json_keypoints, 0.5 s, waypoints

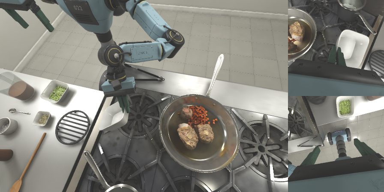R 357 3 369, 0 0 -100, 0 -100 0, 110. L 537 385 184, 57 28 -77, 34 -94 -9, 4. Camera 675 539 666, -40 -19 -90, -27 96 -8
{"right": {"points": [356.8, 3.5, 488.9, 356.8, 68.5, 368.9, 356.8, -61.5, 368.9]}, "left": {"points": [468.5, 350.8, 276.3, 540.9, 373.6, 182.7, 532.9, 396.0, 185.0]}}

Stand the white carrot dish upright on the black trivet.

{"right": {"points": [356.5, 3.2, 489.1, 356.4, 68.3, 369.1, 356.5, -61.7, 369.0]}, "left": {"points": [556.3, 229.1, 255.9, 606.8, 198.1, 151.1, 600.6, 216.4, 144.6]}}
